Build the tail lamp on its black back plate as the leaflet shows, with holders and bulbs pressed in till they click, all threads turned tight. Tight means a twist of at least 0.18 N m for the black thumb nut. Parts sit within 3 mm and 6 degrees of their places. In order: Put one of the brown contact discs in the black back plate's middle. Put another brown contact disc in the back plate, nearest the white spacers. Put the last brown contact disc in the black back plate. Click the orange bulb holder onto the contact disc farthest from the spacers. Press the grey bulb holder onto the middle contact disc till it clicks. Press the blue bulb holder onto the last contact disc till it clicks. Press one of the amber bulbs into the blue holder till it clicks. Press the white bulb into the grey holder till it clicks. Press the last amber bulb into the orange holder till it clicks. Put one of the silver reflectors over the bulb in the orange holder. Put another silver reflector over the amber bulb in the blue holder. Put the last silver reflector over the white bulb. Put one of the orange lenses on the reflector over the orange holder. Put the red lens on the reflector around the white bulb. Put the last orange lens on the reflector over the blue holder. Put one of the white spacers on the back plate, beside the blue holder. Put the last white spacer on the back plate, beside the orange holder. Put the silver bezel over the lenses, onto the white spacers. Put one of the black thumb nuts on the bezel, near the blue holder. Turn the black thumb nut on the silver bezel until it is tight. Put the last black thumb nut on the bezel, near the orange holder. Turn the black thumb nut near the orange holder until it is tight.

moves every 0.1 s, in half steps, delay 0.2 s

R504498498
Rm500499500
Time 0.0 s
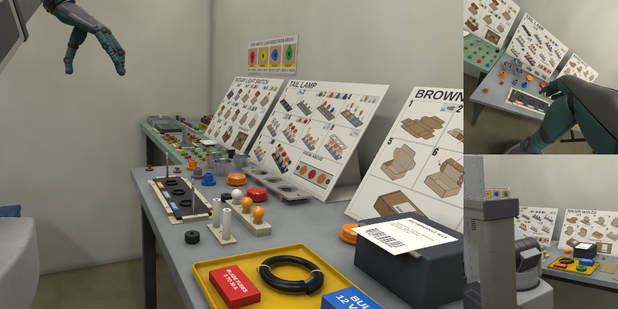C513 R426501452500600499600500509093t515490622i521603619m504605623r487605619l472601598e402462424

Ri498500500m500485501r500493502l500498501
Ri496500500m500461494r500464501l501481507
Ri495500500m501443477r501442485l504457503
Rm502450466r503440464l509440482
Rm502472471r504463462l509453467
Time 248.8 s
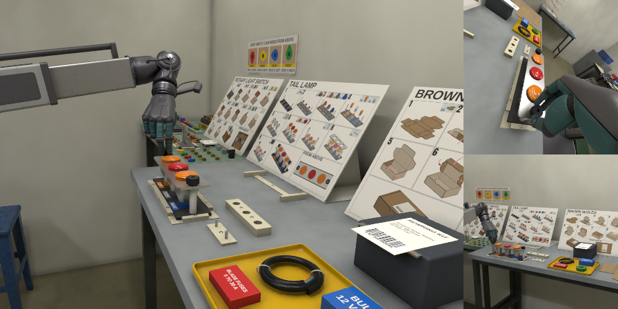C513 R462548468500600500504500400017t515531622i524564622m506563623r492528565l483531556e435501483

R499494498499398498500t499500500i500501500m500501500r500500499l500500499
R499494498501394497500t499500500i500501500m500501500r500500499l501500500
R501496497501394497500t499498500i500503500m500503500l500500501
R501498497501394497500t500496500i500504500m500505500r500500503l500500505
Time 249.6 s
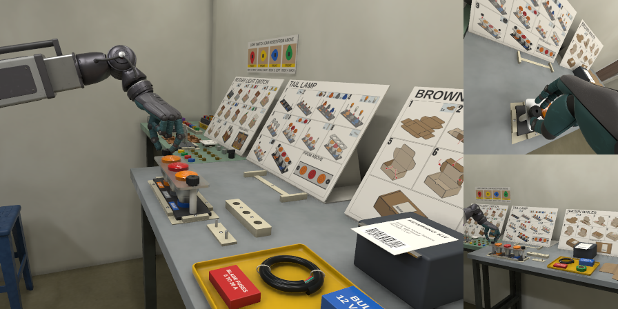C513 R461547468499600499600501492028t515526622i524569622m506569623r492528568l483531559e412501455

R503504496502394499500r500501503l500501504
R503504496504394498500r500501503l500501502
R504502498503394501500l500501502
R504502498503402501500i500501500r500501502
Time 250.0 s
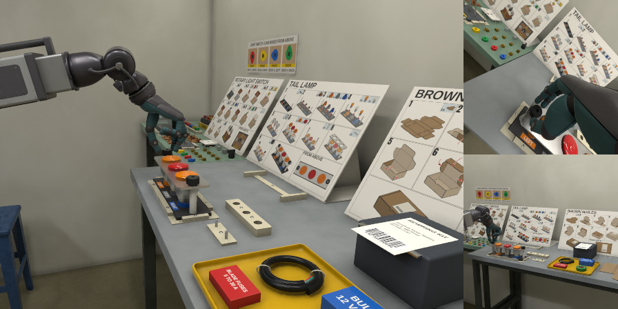C513 R461548468500600498575501566028t515525622i524569623m506569623r492530575l482532567e421502440

R504502498503440501500l500500502
R504500498503478501500
hold
hold
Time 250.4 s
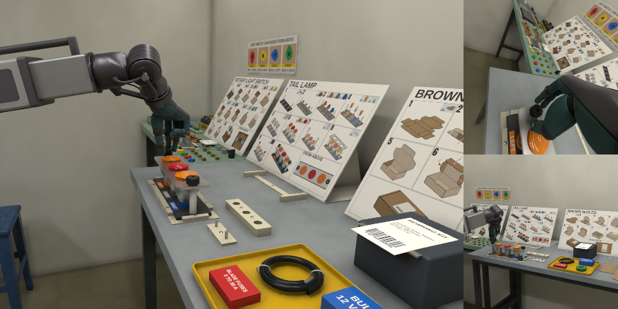C513 R462548468501600500528500596029t515525622i524570623m506569623r492531578l482532570e433502436

Rt500502500i500496500m500498500
Rt500505500i500492499m500495500
Rt500505500i500492499
Rt500505500i500494499m500495500
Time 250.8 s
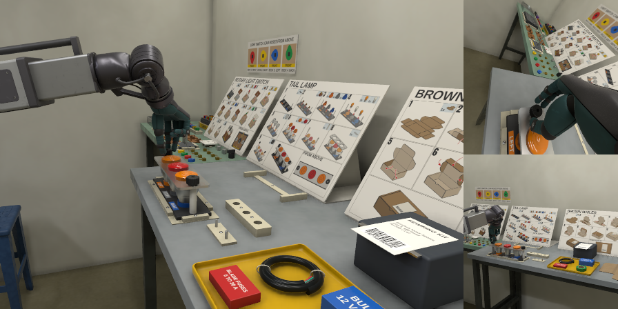C513 R462548468500600500527500596026t515526622i524568623m506568623r492531578l482532570e433502436

Rt501500500i499500500m500495500
Rt501504499i499499500m500499500
Rt501509497i499496499m500497498r500499497l501500498
Rt501511497i499494499r500499496l502499496
R499500498501508502500t501509497m499496498r500499496
R499500498499546503500t501510497i499494499m499495498r500499496l502499496
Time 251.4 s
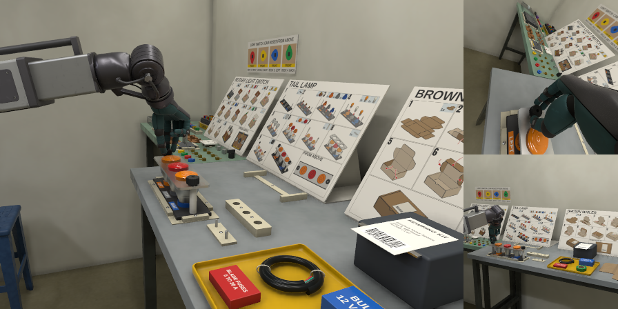C513 R462548468500600500527500596019t515530622i524564623m507564623r492531577l482532569e433502436

R499502498498586501500r500499496l501499496
R499500498500602500500r500499496l501499496
R499500498502606499500t503511496i499493498m500494498r500499496l501499496
R500500500499608498500t503512496m500493498r500499496l501500497
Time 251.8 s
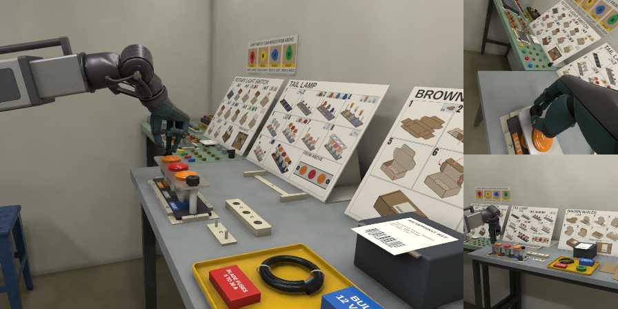C513 R462548468499600500566501575017t514531622i524564623m506564622r492529572l483531563e421502440

R500500500499608498500t503513496i499492498r500499496l500500498
R501500502500608500500r500499496l500500498
R503500501500608500500r500500496l500501498
R503500501497608499500
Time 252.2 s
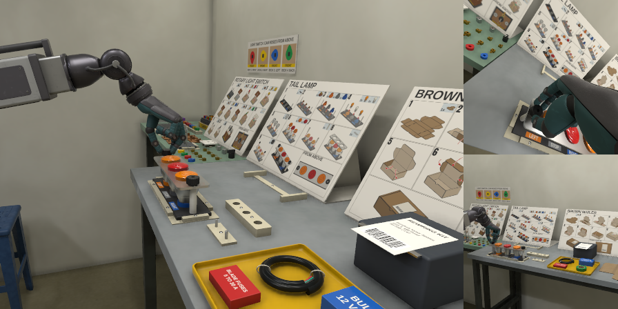C513 R461548468499600501600501504017t514532621i525564623m506563623r492528568l484530559e411502456

R502500499498608501500
R504500498498608501500t504513496r499500497
R504500498499610503500
R504500498499610503500
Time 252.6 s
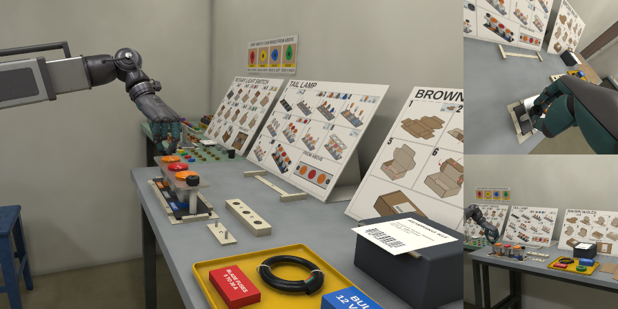C513 R461548468500600501572501430017t514531622i525563623m506563623r492528565l483531557e419502474

R504500498499600503500
R504500498499562503500
R504500498499522503500
hold
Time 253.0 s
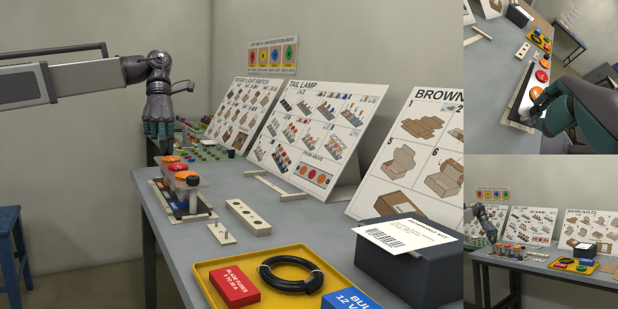C513 R462548468501600501504501400017t514531622i525563623m506563623r492528564l483531557e435501483

hold
R501498497498494501500t502507498i499497499m500497499r500500499
R501496497498482501500t500501500i500501500m500501500r500500501l500500501
R501496497500448500500t500499500r499500500l499500500
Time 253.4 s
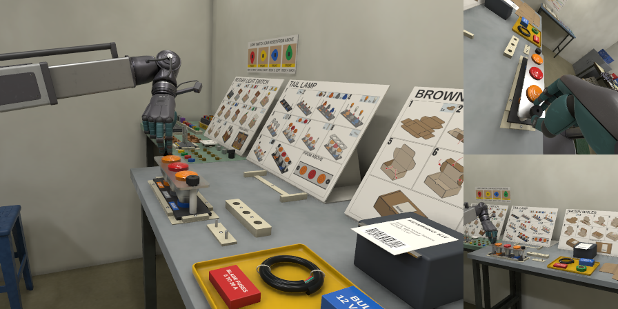C513 R462548468500600500501500400017t514531622i525563623m506563623r492528564l483531557e436501483

R501494497502414499500m500501500r500500499l501500500
R499494498500398500500i500501500m500501500r500500499l501500500
R500496500499394498500t500499500i500501500
R499498498501394497500t500496500i500504500m500504500
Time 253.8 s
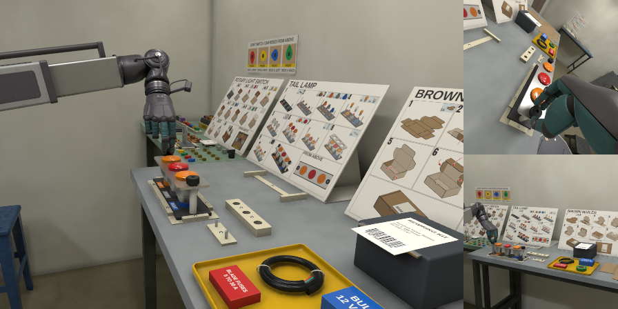C513 R462547468499600500546501411020t514529622i525564623m506564623r492528565l483531556e423501477

R499498498501394497500i500503500m500504500r500500501l500500502
R501498497502394499500r500500503
R503498496502394499500i499502500m500502500r500501506l500500508
R503500496504394498500t501500500r500501506l500500505
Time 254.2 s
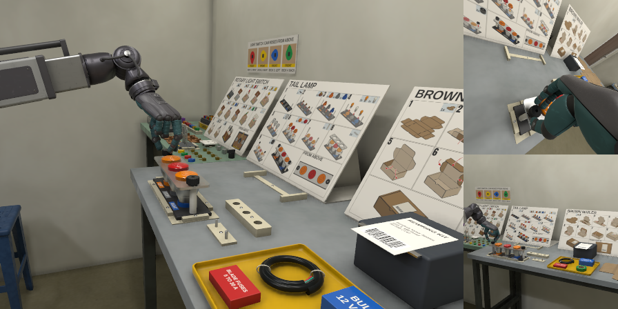C513 R461547468498600499596501472027t514525622i525568623m506568623r492528566l483531557e412501460

R503502496504396498500r499502508l500501509
R503504496502396499500r499502505
R503504496502396499500r500502504l500501506
R504504498503394501500r500501502l500501502
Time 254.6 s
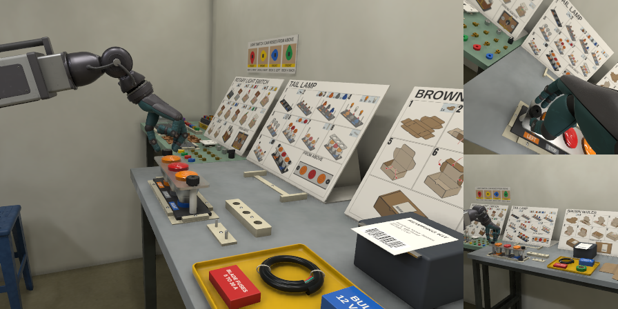C513 R461548468499600499587502549029t515525622i524569623m506569623r491530575l483531566e417502443

R504502500503400501500l500501502
R504502498503438501500l500501502
hold
hold
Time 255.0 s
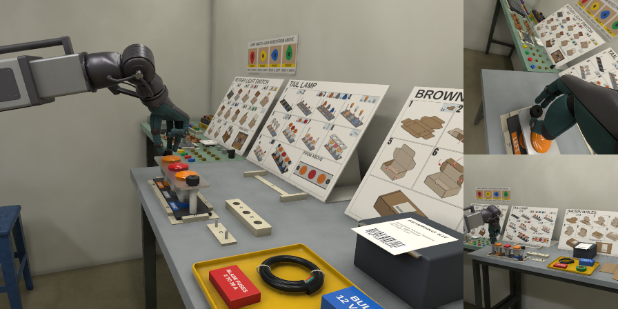C513 R462548468501600499532501595029t515525622i524569623m506569623r491531578l482532569e433502436

R502498499501500502500
Rt500502500m501498500
R502500499t500506500i500496500m501495500
Rm500495500
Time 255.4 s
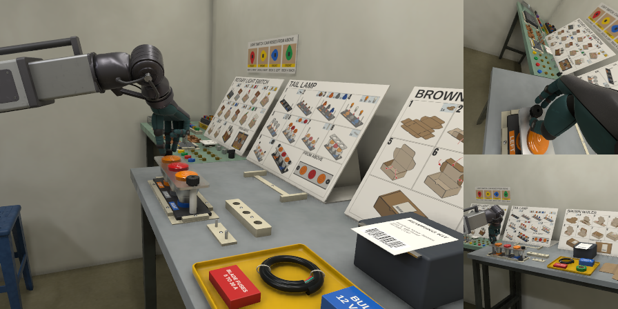C513 R462548468500600500528500596029t515525622i524569623m506569623r491531578l482532570e433502436

Rt500505500i500496500m500495500
Rt500500499i500496500m500495500
Rt500501499i500499500m500499500
Rt501507498i500498500m500497499r500500498l500499500
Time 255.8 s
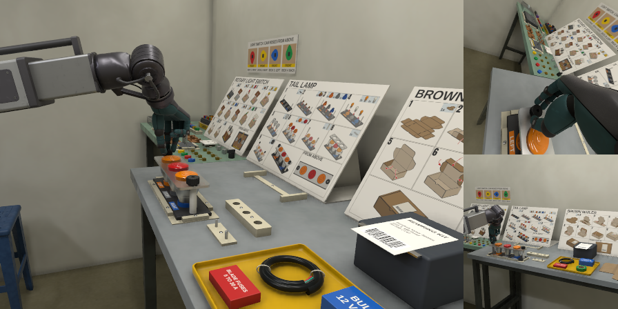C513 R462548468500600500528500596020t515530622i524566623m506564623r491531578l482532570e434502436

Rt501513497i499496499m499495498r500499496l501499497
R501500497500508500500t502515495i499494498m499494497l501499496
R500500500500544500500m499493497r500499496l502499496
R500500500500586500500t502514496i499493499m500492497r500499496l502500496
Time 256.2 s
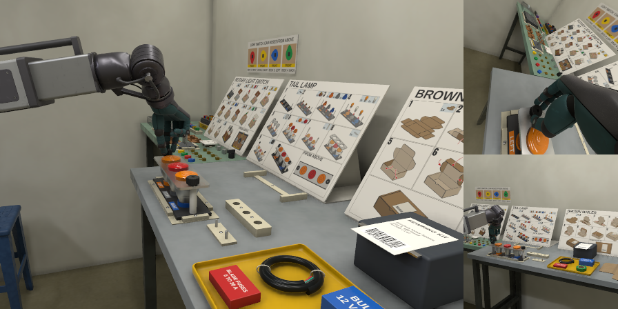C513 R462548468500600500530500595018t515531622i524565623m506564623r491531576l482531567e433502436

R499500498500604500500i499493499r500499496l501500496
R500500500502606499500r500499496l501499496
R500500500502608499500i499492498r500499496l500499496
R500500500500608500500i499493498r500499496
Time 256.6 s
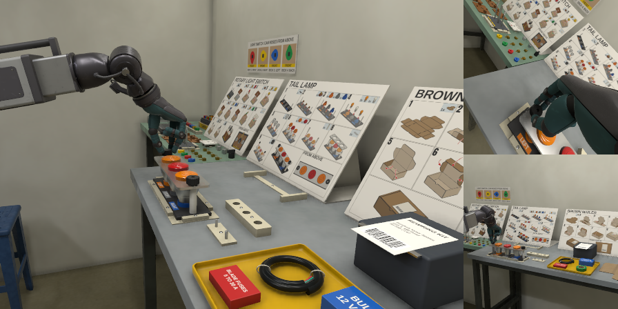C513 R462548468499600500585501553017t514532622i524565623m506564623r492530572l484531562e417502444

R501500502499608498500r500499496l500500498
R501500502497608499500r500500496l500501498
R503500501498608501500r500500496
R503500501500608500500
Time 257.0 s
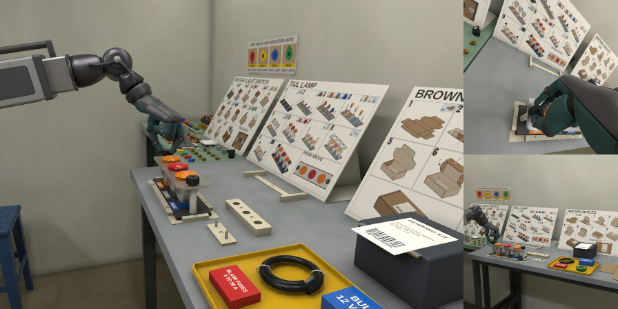C513 R461548468499600501596501474017t514532622i524565623m506563623r492528567l483530558e412502461

R504500498498608501500r500500497
R504502498498608501500
R504500498499610503500
R504500498499602503500
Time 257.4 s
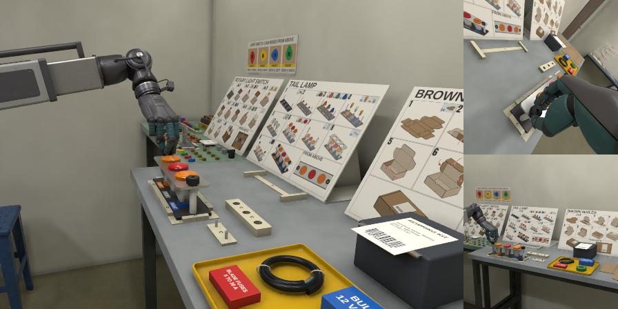C513 R461548468500600501547501412017t514531622i524564623m506563623r492529565l483531557e424502478

R504500498497562504500
R503500496499522503500
hold
hold
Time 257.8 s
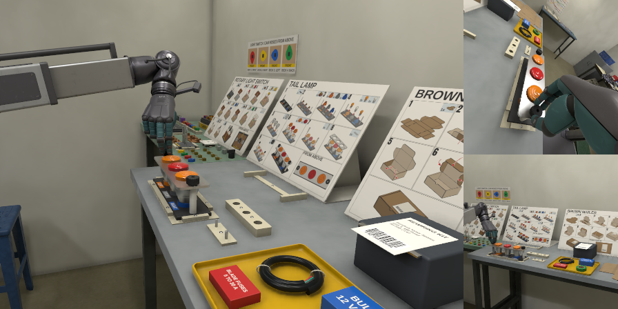C513 R462548468500600500500500400017t514531622i524564623m506563623r492529565l483531557e436501483

R501498497498494501500t503511496i499495499m500495498
R501496497500482500500t501504499i500498500m500498499r500500499
R501496497500448500500t499500500i500501500m500501500r500500501
R502494499500412500500t499500500r499500500
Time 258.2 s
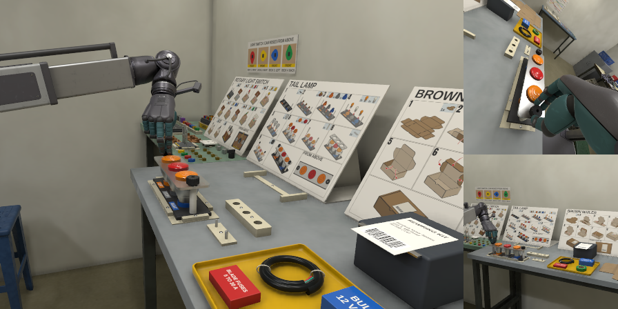C513 R462548468500600500506500400018t515530622i524564623m506563623r492529565l483531557e435501483

R500494500500398500500t499500500i500501500m500501500r500500499
R499496498499394498500t499499500i500501500m500501500r500500499
R501498497501394497500t500497500i500503500m500503500
R501498497501394497500t500495500i500505500m500505500r500500503l500500503
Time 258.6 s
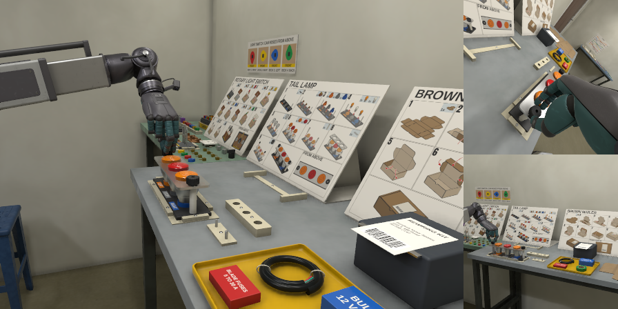C513 R462547468499600500571501429020t514530623i524566623m506565623r492529565l483531557e418501473

R501498497502394499500t501496499r500501505l500500505
R501500497502396499500t501498499i500502500r500501505l500501510
R503502496501396497500i500499500l499501506
R503502496504394498500i500499500r500501503l500500503
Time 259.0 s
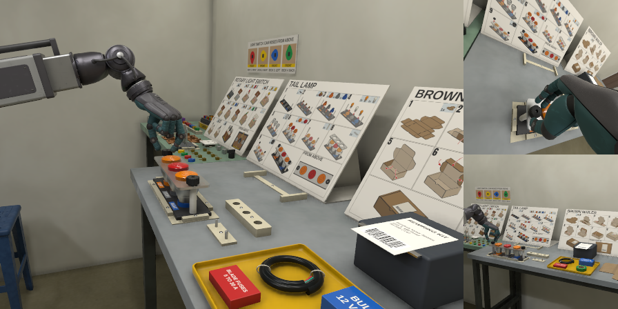C513 R461547468498600499600502501029t515525622i524570623m506569623r492529570l483531562e412501455

R503502496503394501500r499501503l500501502
R503502496502394499500l500501502
R504504498502394499500r500501503l500501502
R504504498503400501500r500501503l500501502
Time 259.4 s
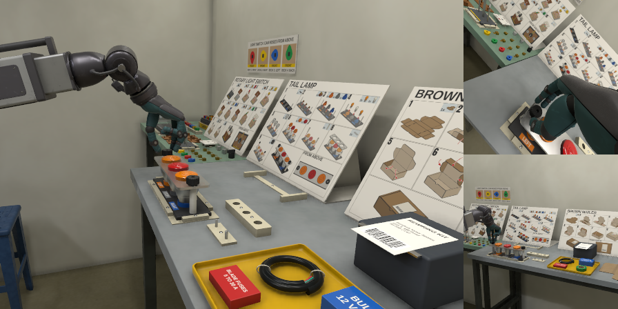C513 R461548468500600498569501573029t515525622i524569623m506570623r491530574l482532566e421502441

R504502498504438503500
R504500498l500500504
Rr500500501
hold
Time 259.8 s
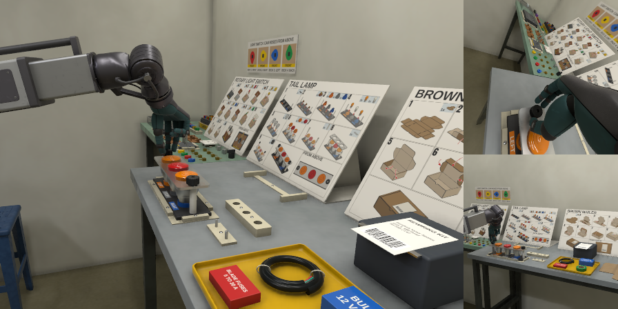C513 R462548468500600500528500596029t515525622i524569623m506570623r491531577l482533569e433502436

Rt500501500m500498500
Rt500504500i500496500m500495500
Rm500495500
R502500499500498500500t500504500i500496500m500495500
Rt500504500i500496500m500495500
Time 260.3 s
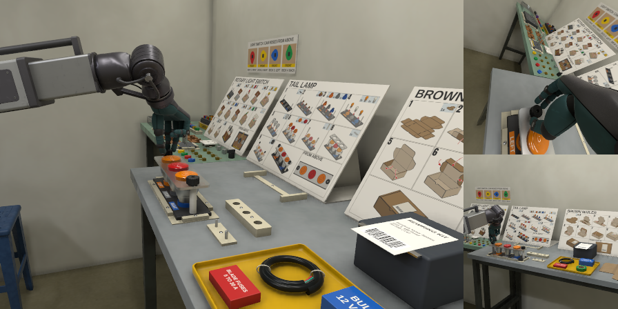C513 R462548468499600500528500596023t515528622i524566623m506565623r491531579l482532571e434502436

Ri500496500m500499500
Rt500499500i500495499
Rt500504499i499499500m500496499r500500499l501500500
Rt501509497i499497499m500493497r500499496l501500497
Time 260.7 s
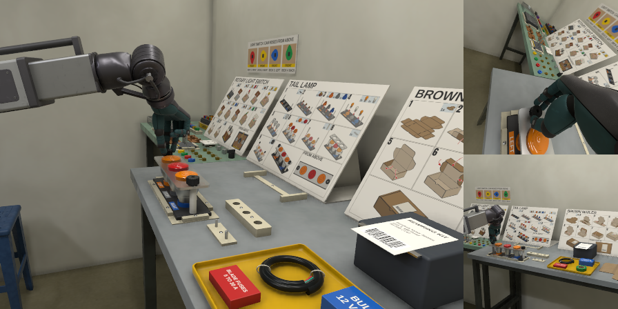C513 R462548468499600500527500596019t515529622i524564623m506563623r491531578l482532570e434502436

Rt501510497i499496499l502499496
R501500497500508500500t501510497i499495499m500494498r500499496l502499496
R499500498500546500500r500499496l502499496
R499500498500586500500m499493498r500499496l501499496
R499500498500604500500t501510497r500499496l501499496
R499500498500608500500t502512497i499494499m499492497r500499496l501499496
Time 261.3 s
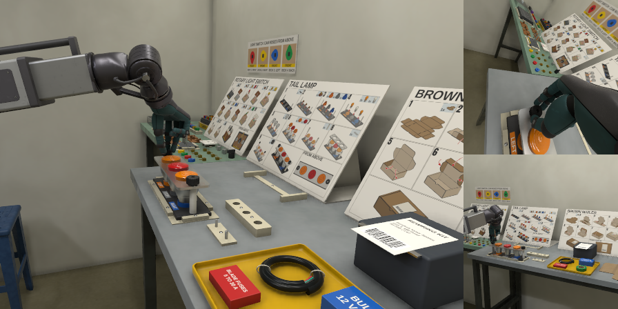C513 R462548468499600500549501587017t515531622i524563623m507563623r492530574l483531565e425502438

R499500498500608500500t502513496m500492497r500499496
R500500500499608498500r500499496l500500498
R500500500499606498500i499493499m500491497r500499496
R500500500500608500500r500499496l500501499
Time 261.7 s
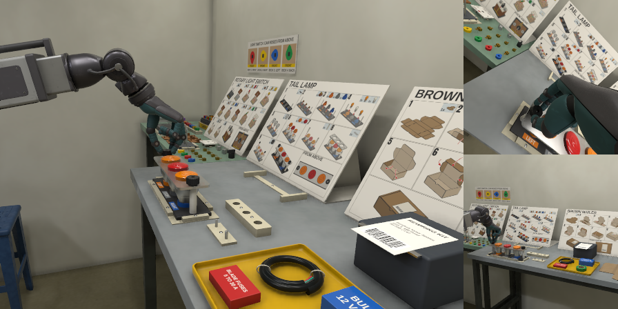C513 R461548468498600500597502524016t515531622i524563623m506563623r492529569l484530560e412502452

R502500499498608501500
R502502499498608501500r500500497l500501499
R502502499498608501500
R502500499498608501500
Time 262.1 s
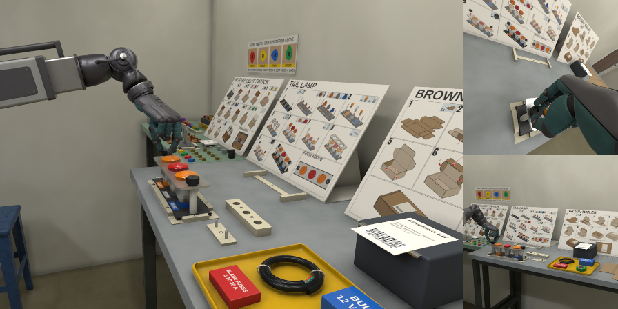C513 R462548468499600501584501446016t515531622i524563623m506563624r492528566l483530558e416502470

R502500499499608503500
R504502498499600503500r500501498l501500500
R504500498499562503500
R502500499499524503500
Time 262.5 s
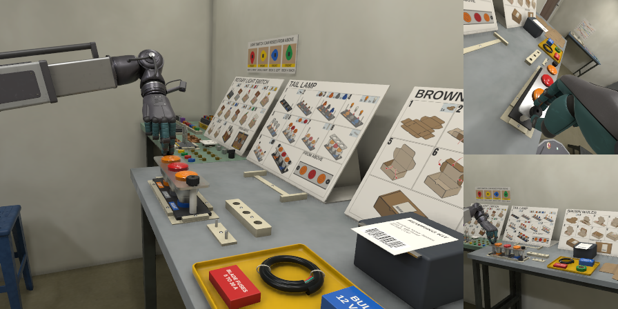C513 R462548468501600501519501402016t515531622i524562623m506562623r492528565l483531557e433501482

hold
Rt502510497i499497499m500494497r499500498
R502500499501498502500t502507498i499498499m500496498r500500499
R502498499501494502500t501503500i500499500m500499500
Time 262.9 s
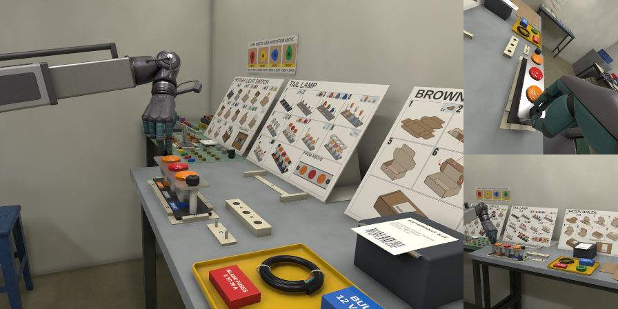C513 R462548468500600500500500400016t515530622i524562623m506562623r492529564l483531556e436501483

R502496499500482500500t499500500i500499500m500500501r501500500
R501496497500448500500t500499500i500501500m499500500r500500501
R499496498500412500500m500500499r499500500
R499494498501398497500t500499499i500501500m500501499r499500500
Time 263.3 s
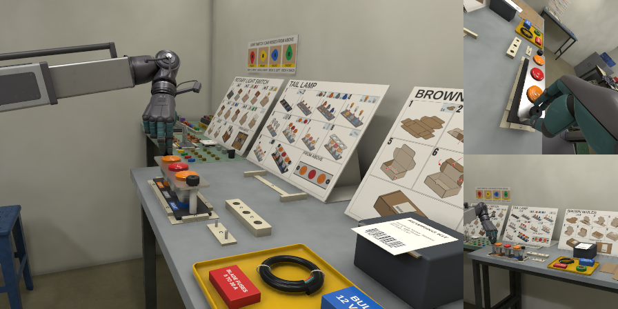C513 R462548468499600500512500401019t515529622i524563623m506564624r493529565l483531556e432501482

R499494498501394497500t500497500i500502500m500503500
R499496498501394497500t500495500i500507500m500507500r500500503l500500502
R501498497501394497500t500497500i500506500m500505500r500501506l499500508
R501500497501396497500t500499500i500503499l499500506
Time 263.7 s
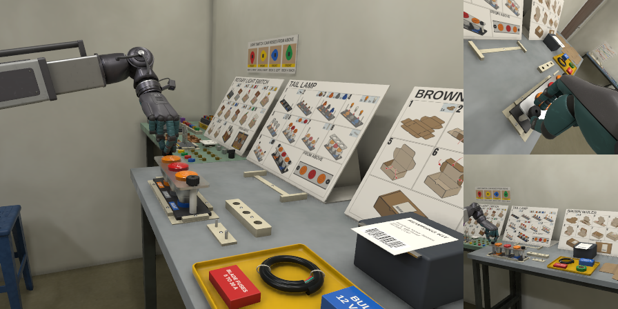C513 R461547468498600500578501437024t515527622i524566623m506566624r492528565l483531557e415501469

R501500497502394499500t500501500l499501509
R503500496502394499500i500499500r499501503l500501506
R504502495504394498500r499501503l500501506
R503504496504396498500r499501503
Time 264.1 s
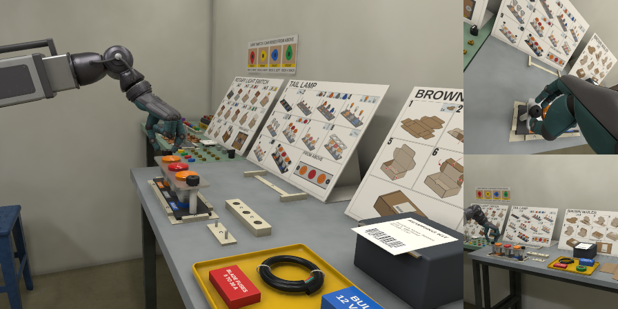C513 R461547468498600499599502512029t515525622i524570623m506570623r492530572l482531565e413501451

R503504496502396499500r500501503
R505504497502394499500r500501503l501501502
R505502497503402501500
R504500498504438503500
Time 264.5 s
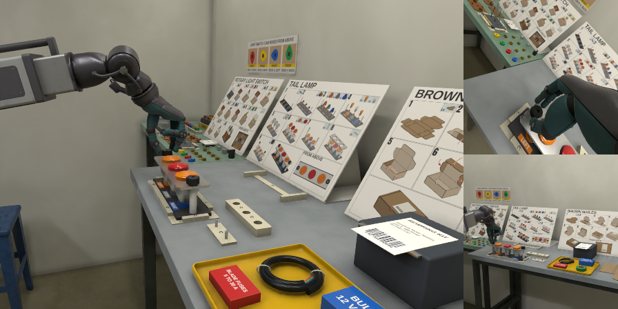C513 R461548468500600499561501579029t515526622i524570623m506570623r492531576l481531570e426502438

hold
R501500497501496502500
hold
hold
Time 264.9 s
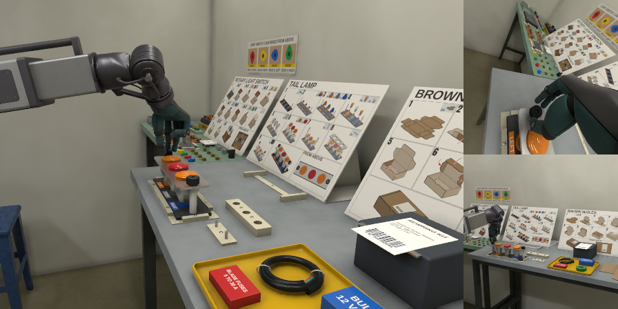C513 R462548468500600500527500596029t515526622i524570623m506570623r492532578l482532571e434502436

Rt500502500i500497500m500497499
Rt500505500i500494500m500494499
Ri500494500
Rt500504500i500493499m501495500
